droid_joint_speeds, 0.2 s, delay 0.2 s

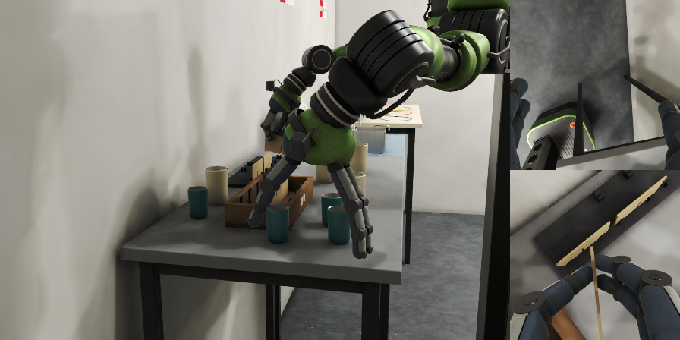R joints -11 -14 108 2 -49 135, 484 -200 137, 30 -37 -88, -72 -69 5, 0, tips 0 -9 145, 12 7 146, -12 7 147. L joints 57 12 81 45 -83 94, 426 589 137, 13 5 -99, 89 -44 10, 126, tips 0 75 145, 12 -74 147, -12 -74 147. Torso joints 832. Base. Camera 452 1235 355, 6 -98 -21, -100 -5 -2

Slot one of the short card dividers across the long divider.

[-0.48, 0.17, -0.30, 0.28, 0.10, -0.47, 1.00, 0.000, 0.000, 0.000, 0.000, 0.000, 0.000, 0.000, 0.000, 0.000, 0.00, 0.00, 0.00, 0.00, 0.00, 0.00, 0.00, 0.000, 0.000, 0.000, 0.000, 0.000, 0.000, 0.000, 0.000, 0.000, 0.000, 0.000, 0.000, 0.00]
